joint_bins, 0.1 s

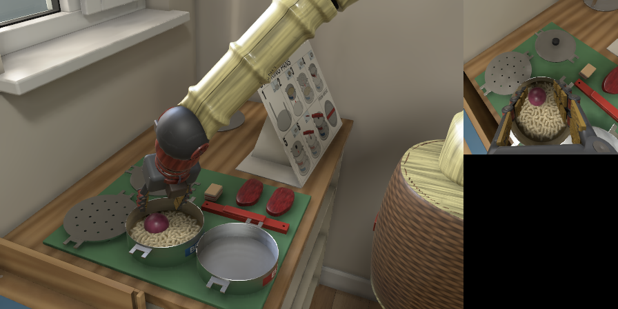R joints -44 13 62 61 132 -47 113, 591 331 94, 46 -30 -83, -56 -83 -2, 60. Torso joints 227. Base. Camera 119 877 626, 42 -75 -51, -87 -50 2

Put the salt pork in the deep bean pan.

131 125 128 131 132 123 134 88 128 128 128 128
